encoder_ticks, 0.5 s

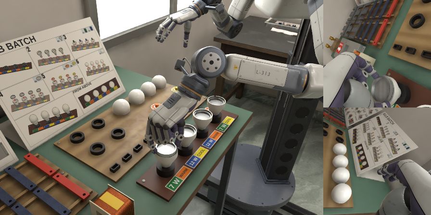R joints 14 13 -46 128 -3 -75 25, 449 30 988, 30 16 -94, 83 44 34, 96, tips 15 -12 123, 21 106 124, 4 106 125, -13 107 122, -28 104 102. L joints -5 49 10 101 25 -70 26, 478 553 915, -5 16 -99, -90 -43 -2, 30, tips 15 -16 124, 15 -77 125, 6 -45 64, -10 -41 58, -21 -41 52. Torso joints 782. Base. Camera 489 1061 1358, 0 -84 -55, -100 -1 1
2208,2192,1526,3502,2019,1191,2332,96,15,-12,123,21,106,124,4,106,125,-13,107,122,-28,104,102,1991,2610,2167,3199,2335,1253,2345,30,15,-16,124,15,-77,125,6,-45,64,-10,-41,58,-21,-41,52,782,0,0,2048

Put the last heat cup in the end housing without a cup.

2208,2192,1526,3502,2019,1191,2332,96,15,-12,123,21,106,124,4,106,125,-13,107,122,-28,104,102,1991,2610,2167,3199,2335,1254,2345,33,15,-13,124,15,-81,126,6,-45,64,-10,-40,58,-21,-40,53,782,0,0,2048
